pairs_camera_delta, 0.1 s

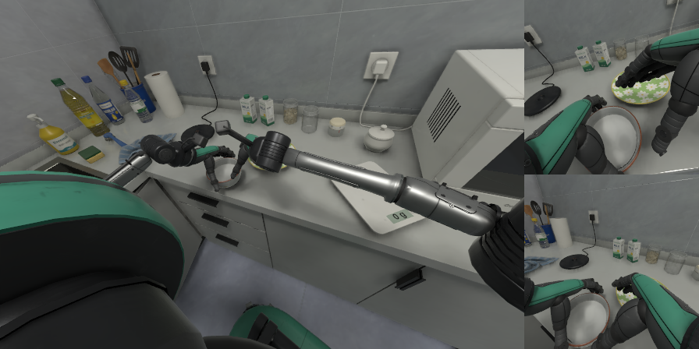R -70 -45 533, -50 44 75, 18 -79 59, 96, tips 15 -12 123, 21 106 124, 4 106 125, -13 107 122, -28 104 102. L -118 -8 581, 46 66 59, -18 72 -67, 96, tips 15 30 113, 21 -123 113, 4 -123 114, -13 -124 111, -29 -120 90. Camera 1243, -11 -69 -72

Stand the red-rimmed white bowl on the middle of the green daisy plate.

R: position x=+0 y=+2 z=+1 rotation rx=+0.0 ry=+0.2 rz=+0.2 | L: position x=-2 y=+0 z=+0 rotation rx=+0.0 ry=+0.4 rz=-0.3 thumb thumb_x=+0 thumb_y=+0 thumb_z=+0 index index_x=+0 index_y=+0 index_z=+0 middle middle_x=+0 middle_y=+0 middle_z=+0 ring ring_x=+0 ring_y=+0 ring_z=+0 little little_x=+0 little_y=+0 little_z=+0
